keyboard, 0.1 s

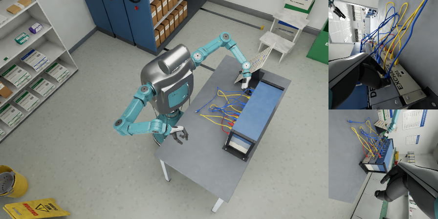R 7 1336 584, 41 76 -51, 79 -1 61, 14, tips 15 26 124, 15 68 126, 6 44 74. L 560 1589 1089, 52 75 -42, 60 3 80, 3, tips 16 -33 125, 16 -58 126, 6 -45 62. Base. Camera 2526, -7 85 52, 100 9 0

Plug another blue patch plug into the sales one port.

L> x3
